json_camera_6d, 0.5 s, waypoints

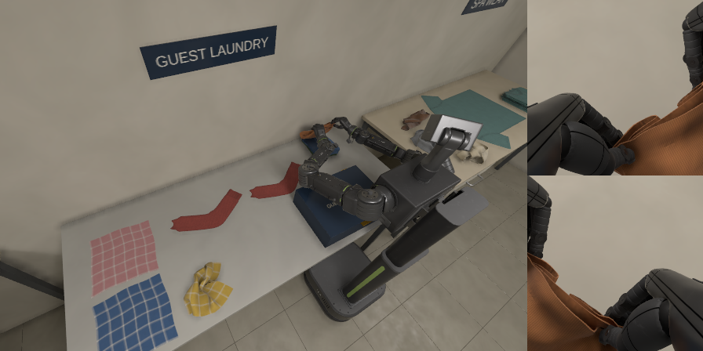R 436 -330 1512, -66 -13 74, -32 -84 -44, 0, tips 13 31 104, 19 44 106, 3 45 108, -10 38 102, -23 39 92. L 327 -288 1470, -16 -29 94, 8 95 30, 0, tips 18 -33 104, 18 -47 107, 3 -41 106, -11 -38 102, -23 -40 92. Base. Camera 1116, 5 -64 -77
{"right": {"position": [0.436, -0.330, 1.512], "rotation": [-0.680, 0.521, -0.516, -0.316, -0.843, -0.435], "gripper": 0.000, "thumb": [0.013, 0.031, 0.104], "index": [0.019, 0.044, 0.106], "middle": [0.003, 0.045, 0.108], "ring": [-0.010, 0.038, 0.102], "little": [-0.023, 0.039, 0.092]}, "left": {"position": [0.327, -0.288, 1.470], "rotation": [0.984, -0.126, 0.126, 0.082, 0.949, 0.304], "gripper": 0.000, "thumb": [0.018, -0.033, 0.104], "index": [0.018, -0.047, 0.107], "middle": [0.003, -0.041, 0.106], "ring": [-0.011, -0.038, 0.102], "little": [-0.023, -0.040, 0.092]}, "base": [0.000, 0.000, 0.000]}

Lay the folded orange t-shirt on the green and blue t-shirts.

{"right": {"position": [0.466, -0.243, 1.528], "rotation": [-0.668, 0.515, -0.538, -0.434, -0.856, -0.280], "gripper": 0.000, "thumb": [0.020, 0.073, 0.074], "index": [0.014, 0.014, 0.089], "middle": [0.005, 0.026, 0.096], "ring": [-0.010, 0.038, 0.102], "little": [-0.023, 0.039, 0.092]}, "left": {"position": [0.357, -0.202, 1.485], "rotation": [0.984, -0.144, 0.107, 0.145, 0.989, -0.007], "gripper": 0.000, "thumb": [0.020, -0.075, 0.073], "index": [0.014, -0.014, 0.089], "middle": [0.005, -0.027, 0.097], "ring": [-0.011, -0.038, 0.102], "little": [-0.023, -0.040, 0.092]}, "base": [0.000, 0.000, 0.000]}
